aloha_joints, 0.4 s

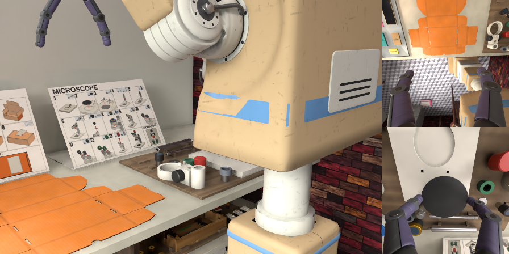R joints 94 17 -123 53 -65 21 40, 504 -292 96, 0 0 -100, 1 100 0, 88, tips 0 -54 146, 0 51 146. L joints 159 25 -135 98 -78 57 -126, 350 290 438, 0 0 -100, 0 -100 0, 126, tips 0 75 146, 0 -74 147. Torso joints 534. Base. Camera -399 668 452, 70 -67 -24, -69 -73 1
[2.775, 0.429, -2.362, 1.715, -1.359, 0.989, -2.193, 1.00, 0.000, 0.075, 0.146, 0.000, -0.074, 0.147, 1.637, 0.301, -2.140, 0.926, -1.137, 0.358, 0.704, 0.70, 0.000, -0.054, 0.146, 0.000, 0.051, 0.146, 0.534, 0.000, 0.000, 0.000]

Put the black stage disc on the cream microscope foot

[2.776, 0.429, -2.362, 1.716, -1.359, 0.989, -2.192, 1.00, 0.000, 0.075, 0.146, 0.000, -0.074, 0.147, 1.630, 0.447, -2.081, 1.172, -1.200, 0.294, 0.768, 0.58, 0.000, -0.041, 0.146, 0.000, 0.032, 0.145, 0.534, 0.000, 0.000, 0.000]
